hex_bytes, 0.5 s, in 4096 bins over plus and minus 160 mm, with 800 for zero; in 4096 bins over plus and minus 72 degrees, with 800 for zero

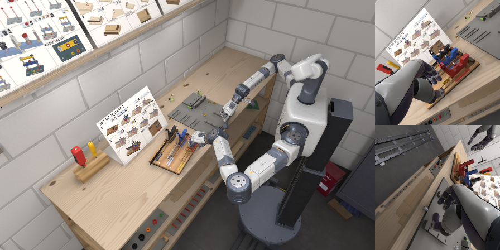R 251 1213 1302, -26 95 17, -54 0 -84, 13, tips 17 27 106, 18 67 108, 6 43 75, -10 40 66, -21 39 59. L 51 1115 985, -14 98 11, 76 18 -62, 18, tips 15 -31 124, 21 -64 125, 4 -63 125, -12 -64 122, -27 -66 110. Base. Camera 1253, 0 70 72, 100 1 0

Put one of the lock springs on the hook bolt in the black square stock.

87680E9207C75D87B1DE0800800800800800800800800800800800800800800800800800800800800800CF1800800800800800800800800800800800800800800800800800800
